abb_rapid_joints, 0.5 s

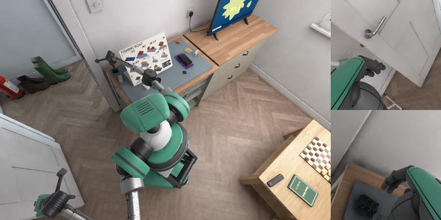R joints 99 23 -65 38 39 -76 47, 773 -329 79, -4 -6 -100, 82 -58 0, 48, tips 15 15 125, 23 78 126, 7 78 126, -10 40 66, -21 39 60. L joints 95 145 -43 131 104 -83 33, 245 500 265, 0 1 -100, -77 -64 0, 96, tips 15 12 123, 21 -106 124, 4 -106 125, -13 -107 122, -28 -104 102. Torso joints 145. Base. Camera -94 210 1054, 23 -40 -88, -82 -57 4
T_ROB_R: MoveAbsJ [98.9,23.0,-65.3,37.9,38.9,-76.2,47.1], vmax, fine, tool0;
T_ROB_R: g_MoveTo 47.5;
T_ROB_R: Set_thumb [14.9,15.4,124.6];
T_ROB_R: Set_index [23.4,77.9,125.6];
T_ROB_R: Set_middle [6.5,78.0,125.6];
T_ROB_R: Set_ring [-9.8,40.2,65.8];
T_ROB_R: Set_little [-21.4,38.8,59.7];
T_ROB_L: MoveAbsJ [95.0,145.0,-42.7,130.8,104.3,-83.1,33.3], vmax, fine, tool0;
T_ROB_L: g_MoveTo 96.0;
T_ROB_L: Set_thumb [15.1,12.0,123.1];
T_ROB_L: Set_index [21.1,-105.7,124.2];
T_ROB_L: Set_middle [4.0,-106.3,125.3];
T_ROB_L: Set_ring [-12.5,-106.8,121.6];
T_ROB_L: Set_little [-28.1,-104.4,102.2];
Set_torso [145.1];
Set_base [0.0,0.0,0.0];

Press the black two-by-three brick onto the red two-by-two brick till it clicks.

T_ROB_R: MoveAbsJ [95.8,23.2,-65.4,40.1,37.9,-74.8,49.5], vmax, fine, tool0;
T_ROB_R: g_MoveTo 47.6;
T_ROB_R: Set_thumb [14.9,15.3,124.6];
T_ROB_R: Set_little [-21.2,38.8,59.8];
Set_base [-0.1,0.1,0.0];
